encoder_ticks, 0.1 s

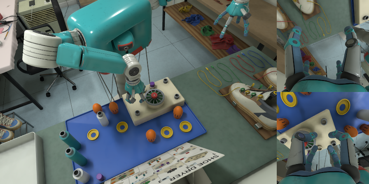R joints 124 58 -121 122 -67 54 70, 378 -193 971, -1 1 -100, -100 2 1, 43, tips 0 -28 123, 28 0 123, 0 28 123, -30 0 123. L joints 96 59 -61 75 -80 111 -51, 521 298 1145, 0 0 -100, 0 -100 0, 126, tips 0 73 123, 73 0 123, 0 -73 123, -73 0 123. Torso joints 426. Base. Camera 761 -469 1631, -48 37 -80, 70 71 -9
3454,2706,674,3434,1291,2662,2847,43,0,-28,123,28,0,123,0,28,123,-30,0,123,3140,2721,1350,2897,1139,3312,1472,126,0,73,123,73,0,123,0,-73,123,-73,0,123,426,0,0,2048

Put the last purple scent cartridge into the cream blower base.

3436,2780,634,3418,1266,2676,2750,43,0,-28,122,28,0,123,0,29,123,-29,0,123,3140,2720,1349,2897,1139,3312,1472,126,0,73,123,73,0,123,0,-73,123,-73,0,123,426,0,0,2048
